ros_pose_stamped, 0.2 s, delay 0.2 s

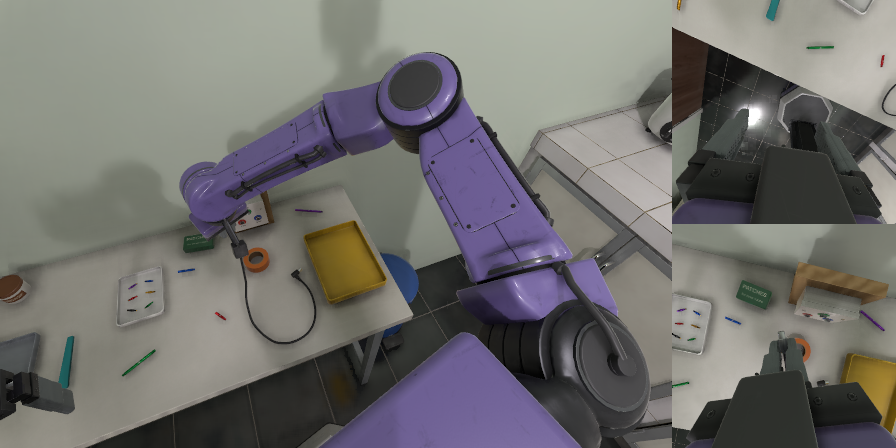R 599 -83 145, 41 -3 -91, 16 -98 10, 11. L 379 261 223, 0 0 -100, 0 -100 0, 94. Base. Head -34 52. Camera 112 -43 695, 51 -35 -78, -57 -82 0
right_pose: {position: {x: 0.5994, y: -0.0834, z: 0.1445}, orientation: {x: 0.974, y: 0.087, z: 0.209, w: 0.032}}
right_gripper: {position: 0.0112}
left_pose: {position: {x: 0.3785, y: 0.2608, z: 0.2229}, orientation: {x: 1.000, y: 0.000, z: 0.000, w: 0.000}}
left_gripper: {position: 0.0940}
base: {forward: 0.0000, left: 0.0000, turn_left: 0.000}
head: {pan: -0.601, tilt: 0.900}

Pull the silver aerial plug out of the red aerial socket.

right_pose: {position: {x: 0.5893, y: -0.0736, z: 0.2327}, orientation: {x: 0.951, y: 0.227, z: 0.210, w: 0.001}}
right_gripper: {position: 0.0000}
left_pose: {position: {x: 0.3786, y: 0.2608, z: 0.2231}, orientation: {x: 1.000, y: 0.000, z: 0.000, w: 0.000}}
head: {pan: -0.598, tilt: 0.899}
